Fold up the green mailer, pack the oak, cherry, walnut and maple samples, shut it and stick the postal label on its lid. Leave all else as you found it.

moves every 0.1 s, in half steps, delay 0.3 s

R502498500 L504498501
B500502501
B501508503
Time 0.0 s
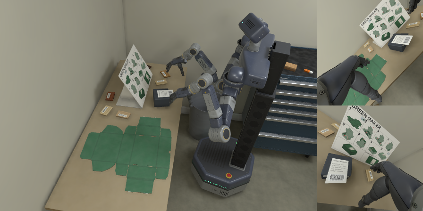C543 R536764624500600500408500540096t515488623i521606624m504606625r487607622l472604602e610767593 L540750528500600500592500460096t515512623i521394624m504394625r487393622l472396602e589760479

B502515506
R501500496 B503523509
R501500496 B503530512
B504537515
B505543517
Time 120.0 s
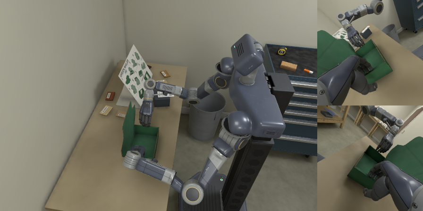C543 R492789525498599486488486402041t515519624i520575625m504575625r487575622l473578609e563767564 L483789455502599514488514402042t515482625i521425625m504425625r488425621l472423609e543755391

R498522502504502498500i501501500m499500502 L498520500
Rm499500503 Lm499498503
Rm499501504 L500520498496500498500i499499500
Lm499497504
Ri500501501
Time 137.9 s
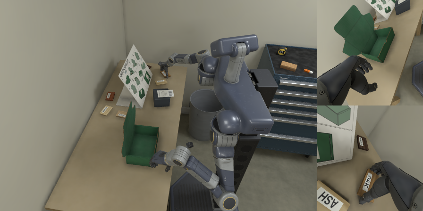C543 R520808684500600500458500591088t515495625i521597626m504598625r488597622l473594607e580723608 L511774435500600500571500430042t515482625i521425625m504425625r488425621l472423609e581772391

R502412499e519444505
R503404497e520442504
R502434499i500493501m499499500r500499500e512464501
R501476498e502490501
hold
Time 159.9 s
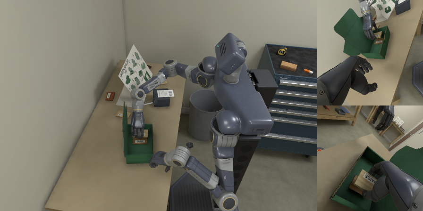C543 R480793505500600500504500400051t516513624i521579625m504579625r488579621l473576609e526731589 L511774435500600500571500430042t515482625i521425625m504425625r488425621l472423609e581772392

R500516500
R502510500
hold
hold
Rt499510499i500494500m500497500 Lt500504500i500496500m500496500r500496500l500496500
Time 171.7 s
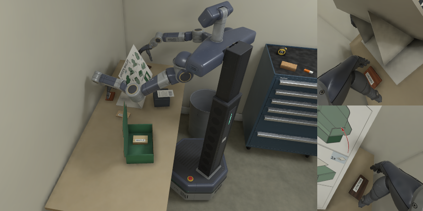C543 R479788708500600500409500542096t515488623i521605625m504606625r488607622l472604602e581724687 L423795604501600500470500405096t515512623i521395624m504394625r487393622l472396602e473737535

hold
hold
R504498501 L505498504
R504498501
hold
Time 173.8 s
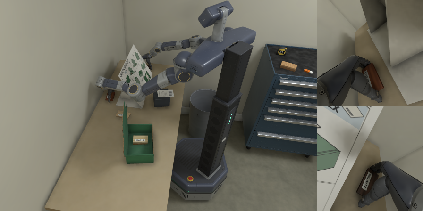C543 R479808709500600500412499548096t515488623i521605625m504606625r488607622l472604602e577734681 L420809611500600501491501400096t515512623i521395624m504393625r487393622l472396602e475742541

Rt500511501i500488501m500488500r500488500l500491505 Lt500488501i500512501m500512500r500512500l500509505
Li500513501m500512500
R504500498t500513500i500492499m500487500r500489500l501491504 Lt500487500i500511500m500513500r500510499l500509504
Rt500502501i500502500m500500501r500498500l501498501 Lt500497501i500500501m500500501r500499500l500503501
Rt499507502i500499501m500501501 Lt499493502i500503501m500499501r500501500
Rt499512502i500495502m500500501 Lt499488502i500507502m500500501r500503500
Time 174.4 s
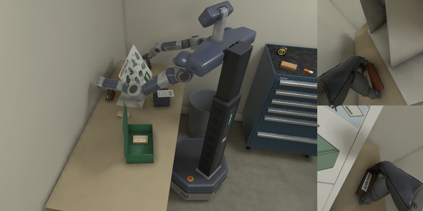C543 R479809709499600500412499548089t515494624i521597626m504599625r488597622l472597606e576734680 L420809612500600501491501400089t515505624i521403625m504400625r487403622l472403606e475743541

Rt499515502m500499500 Lt500484502i500509501m500502501r500502500
Rm500497500l500499500 Lt500485501m500503500r500503500
Ri500494501
Rr500497500 Li500509501
Lr500504501
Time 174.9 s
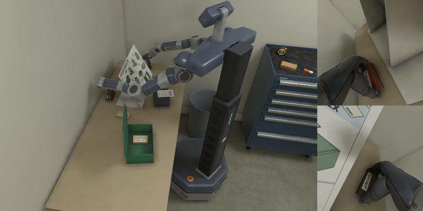C543 R479808709499600500412499548087t515496625i521598626m504598625r487597622l473595607e576734680 L420808611500600501491501400087t515504625i521403626m504401625r487403621l472406607e475743541

hold
hold
R504492498 L504494498
R504482498 L504482498r500502500
R503458500e504474514 L503466500
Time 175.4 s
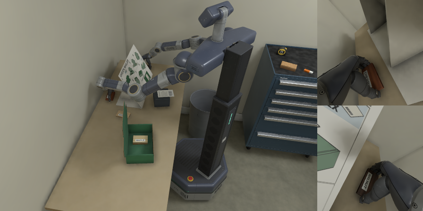C543 R479809709499600500412499548086t515497625i521598626m504598625r487597621l473594607e576734680 L420809612500600501491501400086t515503624i521403625m504402625r487403622l472406607e475743541

R504436498 L504452495499504502500
R504416498 L515446476499522502500
R504412498 L523448459500536500500e491474482
R504444498 L517466470501526498500e494480492
R503482497 L507488488r501503501e496490502
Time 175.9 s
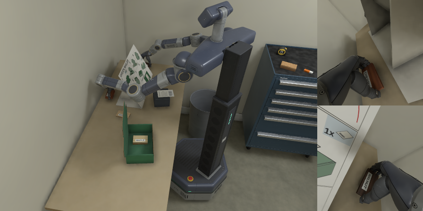C543 R479801709500600500412500548086t515497625i521598626m504598625r487597621l473594607e578730684 L420803611500600500490500401086t515503624i521403625m504402625r487403621l472406607e474741539

L503498500500502500500
R502500501i499494501r501496501
R508494499 L504494495500502500500
R531480487 L510474472500512500500
R556466476e556478530 L516450449500522500500
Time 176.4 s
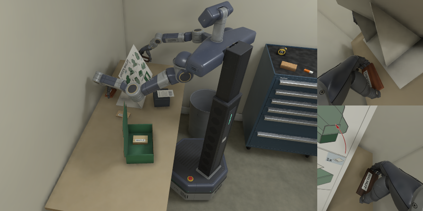C543 R479789708500600500412500548086t515497625i521598626m504598625r487597621l473594607e580724686 L423796605500600500472500404086t515503624i521403625m504402625r488403622l472406607e473737535

R567458469500498500500i500494501r500497500 L520440438500526500500r500502500
R569460469 L520436441500524500500
R569468469 L517428454500516500500
R571474468498498499500e564484516 L514416467e497464472
R574478467e564486514 L513406487498494499500e496460476
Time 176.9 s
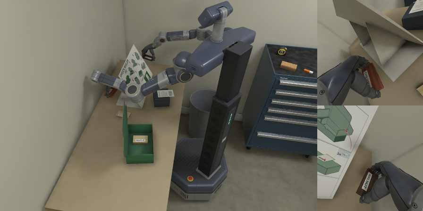C543 R489783704500600500412499547086t515497625i521598626m504598625r488597622l473594607e591720692 L425787596500600500460500409086t515503624i521403625m504402625r488403622l472406607e473734529

R575484466500498500500e565490509 L512400502498484499500e497462482
R575490466500498500500e564496504 L511398509500480500500e496464486
R575494466498498499500e564498501 L510398510500478500500e495454488
R575496466498498499500e564500498 L511400509500478500500
R575496466e563498495 L514400509500478500500
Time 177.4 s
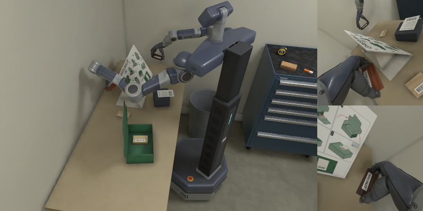C543 R508776696499600501411499546086t515497625i521598626m504598625r487597622l473594607e610717696 L428764589500600500458500409086t515503624i521403625m504402625r488403622l472406607e473726521

R576496464498498499500e566496492 L531406507501478498500
R576496467498496499500e567496488 L551420504500478500500
R575496466e567494485 L579448498500482500500
R575498466 L600476492500484500500
R575496466 L607494490501486498500
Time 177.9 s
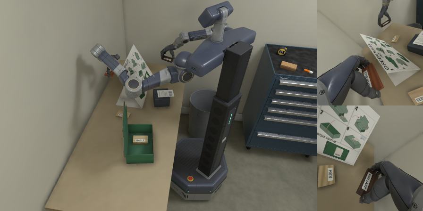C543 R528775686499600500411499545086t515497625i521598626m504598625r487597622l473594607e628716695 L432737592500600500478500402086t515503624i521403625m504402625r488403622l472406607e473714516

R573496464498498499500t498513501 L608502488501488498500
R573496464e569488466 L609512494501488498500e534514455
R569496469500496500500e565482462 L605524501500486500500
R545498480 L598540510498486499500
L587556520500488497500
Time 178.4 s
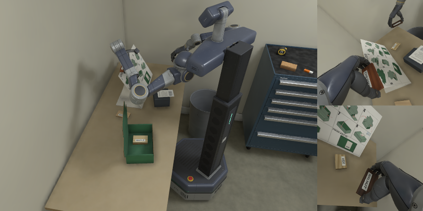C543 R548774677500600500410500543086t515497625i521598626m504598625r487597622l473594607e648716689 L457731590500600500493500400086t515503624i521403625m504402625r488403622l472406607e481715502

L571572530501488498500
L559582533500488500500e503528503
Rt500512501r500496501 L556584536500488500500e495526512
L556582536500488500500e488532524
L556582536502488501500e486540533
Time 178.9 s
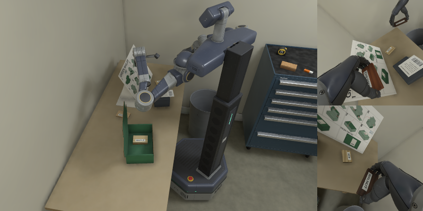C543 R557774673499600500409499541086t514497625i521598626m504598625r487597621l473594607e657714683 L482744594500600500506500400086t515503624i521403625m504402625r488403622l472406607e487721497

L550578533502490501500e488546534
L532546521503494500500e495532525
L511514506
hold
hold
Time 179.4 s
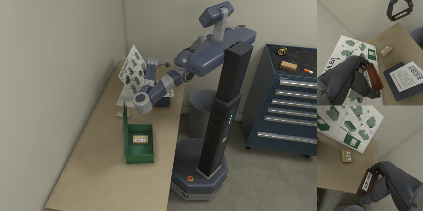C543 R557774673500600500409500542086t514497624i521598626m504598625r487597622l473594607e657714683 L496767604500600500517500401086t515503624i521403625m504402625r488403622l472406607e484730503

hold
Rt501513502r501497500
L498500499
R500500497
R500500497 L500500497
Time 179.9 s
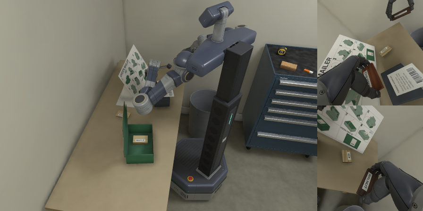C543 R557774673500600500409500542086t514497624i521598626m504598625r487597622l473594607e657714683 L497769605500600501518500402086t515503624i521403625m504402625r488403622l472406607e484732504

hold
hold
hold
B499502503
Lt500487501i499509501m501502500r500503501 B496508511
B491516522
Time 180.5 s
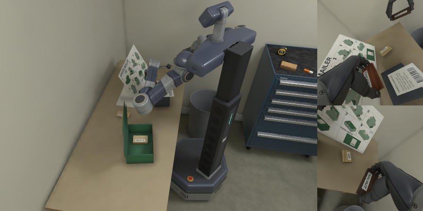C543 R557774673500600500409500542086t515497625i521598626m504598625r488597622l473594607e657714684 L497769605500600500518500402086t515503624i521403625m504402625r488403622l472406607e484732504

L499500492500500500500 B486524534
Lr500502500 B481531545
B476538555
Rt499512501r500496501 B473544563
B470547569
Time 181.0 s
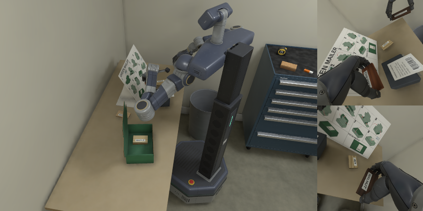C543 R549774664499600499407500536086t515497625i521598626m504598625r488597622l473594607e648714680 L494769593500600500524500403086t515503624i520403625m504402625r488403622l472406607e487732490

B468550573
Rm501497500r500497500 B467551576
B467552577
B467551576
B469549572
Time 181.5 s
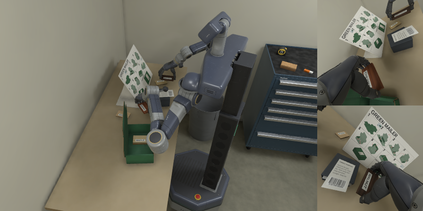C543 R521774617500600500400500509086t515497625i521598626m504598625r487597622l473594607e616714663 L486769534500600500549500413086t515503624i520403625m504402625r487403622l472406607e505732439

B471545566
B475540559
B479535551
L502498506 B483528541
B487521530
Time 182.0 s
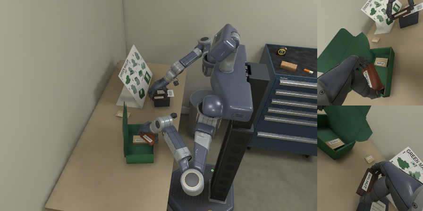C543 R506774564500600500402500482086t515497625i521598626m504598625r487597622l473594607e584714634 L496769475500600501571500429086t515503624i520403625m504402625r487403622l472406607e540732388

B493513519
hold
hold
hold
hold
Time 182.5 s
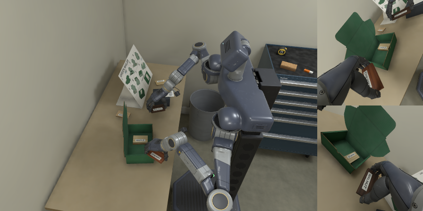C543 R505774540500600500405500470086t515497625i521598626m504598625r487597622l473594607e572714616 L505769450500600501579500438086t515503624i520403625m504402625r487403622l472406607e562732367

hold
hold
Lt501487501i500509501m499501500
hold
hold
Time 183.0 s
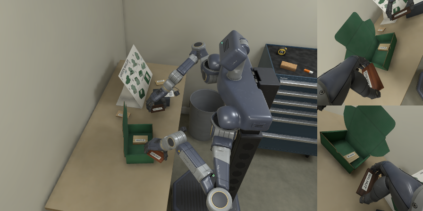C543 R505774541500600500405500470086t515497625i521598626m504598625r487597622l473594607e572714616 L505769451500600500579500438086t515503624i520403625m504402625r487403622l472406607e563732367

hold
L488508524500486500500
L471516549500470500500
L463520560500466500500
L463520558500466500500
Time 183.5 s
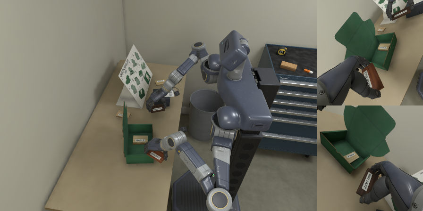C543 R505774541500600500404500470086t515497625i521598626m504598625r487597622l473594607e572714616 L504769451500600500580500440086t516503624i521403625m504402625r487403622l472406607e563732367

L466518558500464502500
L466518558500464502500
L466518558498466502500
L466520556498466500500e430514582
L466520556500466500500e440512582
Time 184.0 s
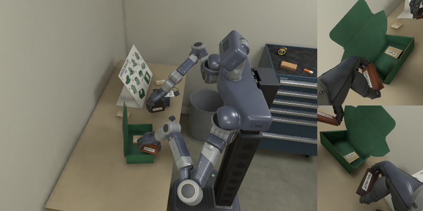C543 R504774541500600500404500470086t515497625i521598626m504598625r487597622l473594607e572714616 L494775468500600501595500468086t516503624i521403625m504402625r487403622l472406607e538741381

L466522554500468502500t499487501e454512580
L468536541500474502500e473514561
L472550527500484502500
L479566511500492500500
L488574502
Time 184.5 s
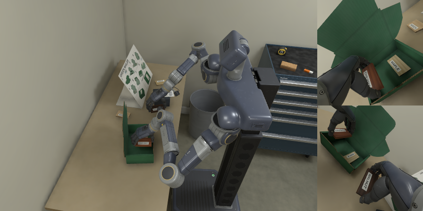C543 R504774541500600500404500470086t515497625i521598626m504598625r487597622l473594607e572714616 L484781483500600500600500499086t516503624i521403625m504402625r487403622l472406607e520746404

Rt498512501i500495501m499497500r501496501 L495580497e520526497
L499576496e519522495
L502554498e516516498
Rr501497500 L502532500e510510500
L502516500e504506499
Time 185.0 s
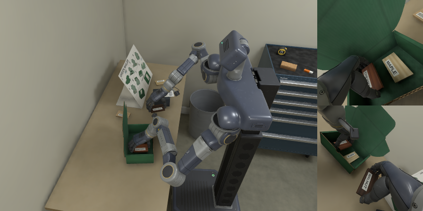C543 R505774541500600500404500470086t515497625i521598626m504598625r488597622l473594607e572714616 L480801485501600499600499505086t515503624i521403625m504402625r487403622l472406607e522752409

L502508498e502504500
L502502498e502500498
hold
hold
Rt500512501r500496501
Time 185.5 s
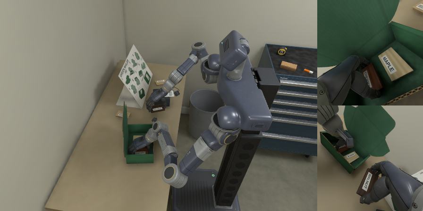C543 R505774541500600500404500470086t514497624i521598626m503598625r488597622l473594607e572714616 L480808485500600500600500504086t515503624i521403625m504402625r487403622l472406607e524755409

hold
hold
R502498498 Li501510502
R501498496t501512502r500498500
hold
hold
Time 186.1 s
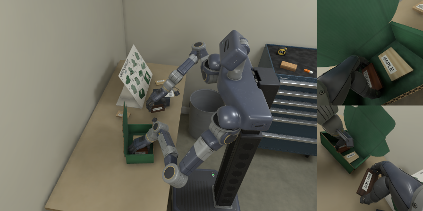C543 R505774541500600500404500470086t514497624i521598626m503598625r488597622l473594607e572714616 L480808485500600500600500504086t515503624i521403625m504402625r487403622l472406607e525755409

hold
hold
Re506530497
Re515562494
Re519576489
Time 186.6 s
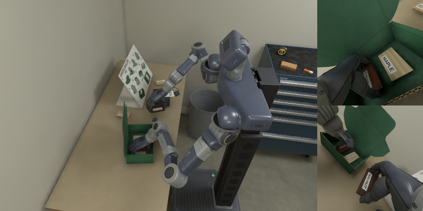C543 R505774541500600500404500470086t515497625i521598626m503598625r487597622l473594607e572714616 L480808485500600500600500504086t515503624i522403626m504402625r488403622l472406607e525755409

Re516574483
Rt499512501m501497500r500497501e513572480
R502498498e512570476
Re510570472
Re506556475
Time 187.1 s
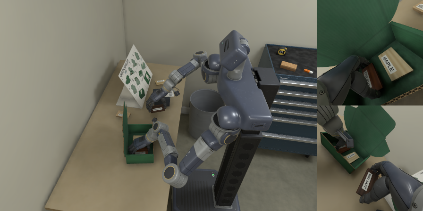C543 R505774541500600499404500470086t515497625i521598626m503598625r487597622l473594607e575729614 L480808485500600500600500504086t515503624i522403626m504402625r488403622l472406607e525755409

hold
hold
hold
Rt499512501i500494501r500498500 Lt501489501i499508501m500501500
Lt500495501i500503501r500501500
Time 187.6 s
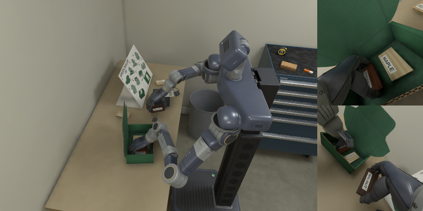C543 R505774541500600500404500470086t515497625i521598626m504598625r487597622l473594607e578744608 L480808485500600500600500504086t515503624i522403626m504402625r488403622l472406607e524755409

Lt500501500i500499500m500499500r500499500
Lt500502500i500498500m500498500r500498500l500499500
Lt500503500i500497500m500496500r500496500
Lt500503500m500495500r500495500l500497499
Lt500506499i500494499m500491501r500494500l500491495
Lm500492501
Lm500492501l500493496
Lt500501500i500499500m500495500
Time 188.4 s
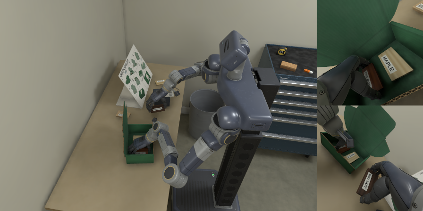C543 R505774541500600500404500470086t515497625i521598626m504598625r487597622l473594607e578743608 L480808485500600500600500504094t515508624i521399626m504399624r488398622l472404607e525755409

hold
hold
Lt500499500m500499500l499498499
Lm500501500
L502500500
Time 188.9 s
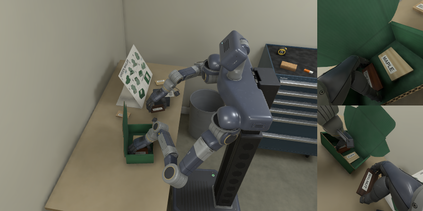C543 R505774541500600500404500470086t515497625i521598626m504598625r487597622l473594607e578743608 L480808485500600500600500504096t515512623i521396625m504391625r487395622l473398604e524755409

L502470500
L504432497m500502500e483478497
L506412497m500503500e477468495
L506408497e476468500
L515414492502508500500e484470488
L526424482502518500500e497472468
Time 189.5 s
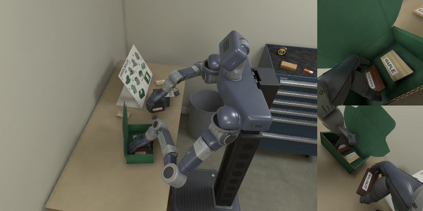C543 R504774541500600500404500470086t515497625i521598626m504598625r487597622l473594607e578743608 L480801485500600500600500505096t515511623i521396625m504392625r487395622l472397603e523753409

L531442465502530500500
L535460450504542499500
L529476451504548501500
R501498496 L516484461504550501500e557478422
R492502473500504500500 L507490467504550499500e552470433
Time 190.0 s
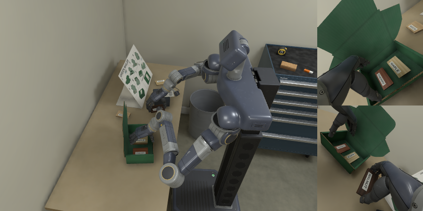C543 R505774541500600500404500470086t515497625i521598626m504598625r487597622l473594607e578743608 L485780481500600501600500492096t515511623i521396625m504395625r488395622l472397603e521745401

R479506443500508500500 L503490465504550499500
R472508423500508500500 L500490464506550499500
R469508420502510500500 L500490462506548499500
R472508421502510502500 L500490462504548499500
R474506423500510502500 L500490462504550499500
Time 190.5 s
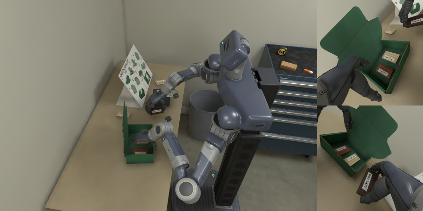C543 R502774535500600499404500473086t515497625i521598626m504598625r487597622l473594607e569745605 L489775470501600504585501447096t515511623i521396625m504395625r488395622l472397603e537739381

R474506423500508500500t501512501m499497500r501497500e415508436 L498490464504550501500
R472508423500508500500e419502434 L496490464506550501500
R470508424500510502500e428500430 L494492458509546509500
R472506421498510502500e436498427 L493492453515542520500
R474506421498508502500e444494426 L490494449520540525500
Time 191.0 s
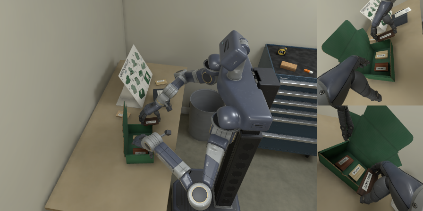C543 R494777513500600500402500482086t515497624i521598626m504598625r487597622l473594607e543750590 L488773460504600507553504415096t515511623i521396625m504395625r488395622l472397603e546733373

R474506423500508500500e450494425 L488496449520538527500
R472506425500510500500e456490422 L482496452518538528500
R473508427500510502500e462488425 L479500453518538526500
R482504450498506502500t499512501m500497500 L475502455518536528500
R495500483 L473504458519530529500
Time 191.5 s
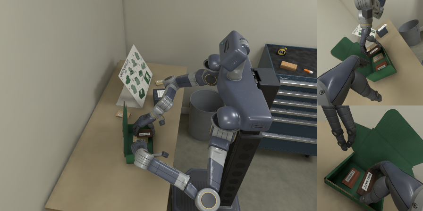C543 R486779492500600500400500490086t516497624i521598626m503598625r488597622l473594607e525749569 L485771448492597522513523404096t515511623i521396625m504395625r488395622l472397603e554741373

L468510464515512534500
L463516467516494540500
L457522468517484542500
L455524469517480542500e524544527
L469518481511486529500
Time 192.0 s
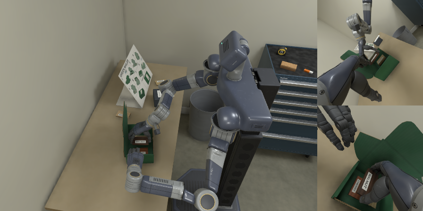C543 R481780481500600500400500495086t516497624i521598626m503598625r488597622l473594607e520748558 L476772436475587543479538410096t515511623i521396625m504395625r488395622l472397603e554748377

hold
hold
hold
Rt498512501m501497500r500497501 L502498502
hold
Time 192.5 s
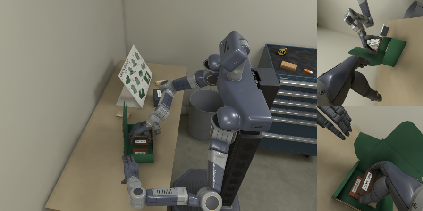C543 R481780481500600500400500495086t516497624i521598626m503598625r488597622l473594607e520748559 L466776430447570548478543412096t515511623i521396625m504395625r488395622l472397603e560757383

hold
R501500504
Rt500512502r500498500
hold
hold
